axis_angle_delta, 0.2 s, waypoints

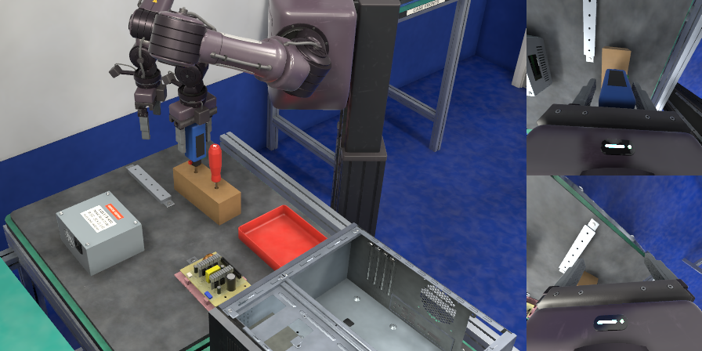R 448 -60 123, 0 0 -100, -13 -99 0, 110. L 321 90 165, 1 -1 -100, -75 -66 -1, 66. Base. Camera 180 1555 1183, -2 -79 -61, -100 1 2

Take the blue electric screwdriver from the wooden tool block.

right position: 0.0 0.0 0.0
left position: 0.0 -0.1 0.0; gripper: 2.6
